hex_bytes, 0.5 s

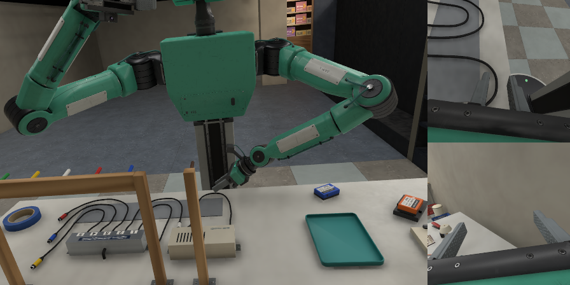R -180 -57 705, 65 7 -75, -74 -17 -66, 110. L -37 553 955, -78 60 20, 25 0 97, 29. Camera 589, -3 37 93, 100 9 0

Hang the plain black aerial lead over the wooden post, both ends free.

80080080080080080000078780C8437FA7FD7FAC86
